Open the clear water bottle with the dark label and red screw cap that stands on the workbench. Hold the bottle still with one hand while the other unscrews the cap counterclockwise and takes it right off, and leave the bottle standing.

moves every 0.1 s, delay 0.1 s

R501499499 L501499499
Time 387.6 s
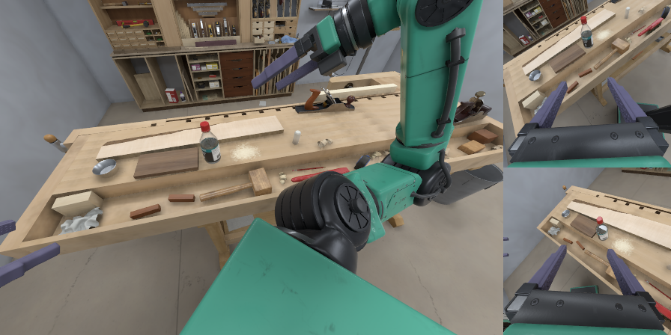C550 R508541342430564531562535570080e578567300 L417567272521561577593511465080e414572168

R497504505500501496500
R492513513501504489500
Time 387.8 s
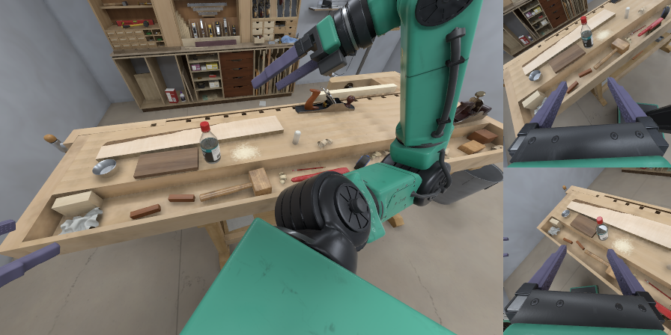C550 R508541343430565531563534570080e578567301 L417567272521561577593511465080e414572168

R484524523501506481500
R476534531502507475500
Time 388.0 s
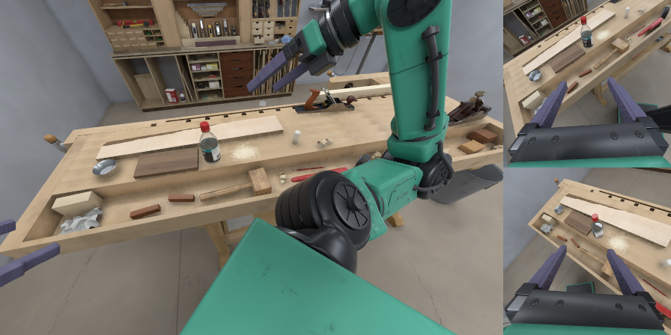C550 R506545347439572533568527568080e578564302 L417567272521561577593511465080e414572168

R471541533504508475500
R468544531506507478500
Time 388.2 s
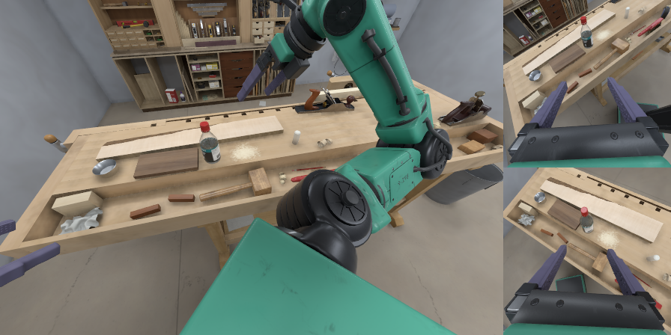C550 R500553354456582537575512565080e576558308 L417567272521561577593511465080e414572168

R467545526508505482500
R467545522509504487500
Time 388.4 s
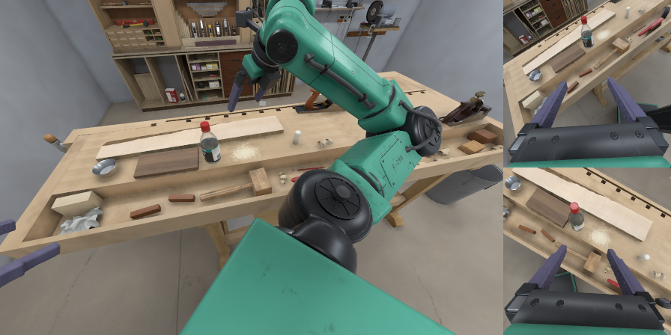C550 R493563360471586542579497561080e572552313 L417567272521561576593511465080e415572168

R467546519510503493500
R466547516511502499500
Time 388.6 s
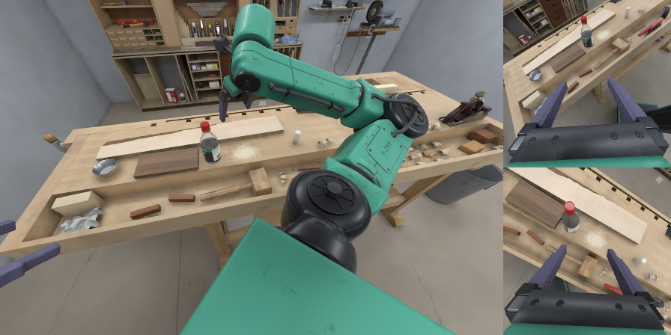C550 R486573365479585548580486559080e567549319 L417567272521561576593511465080e415572168

R465548515513502505500
R464548514515501511500
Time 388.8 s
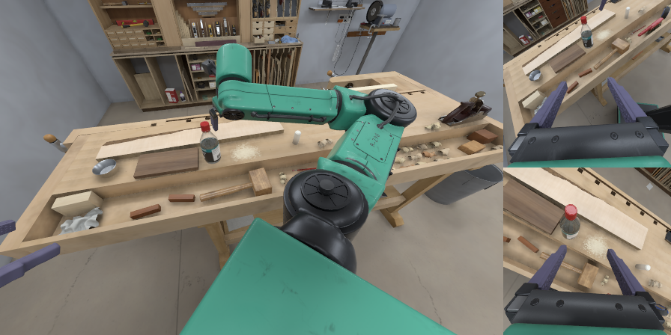C550 R478584369480581555581482556080e563549323 L418567272521561577593511465080e415572168

R467545512516501517500
R473541510515500522500
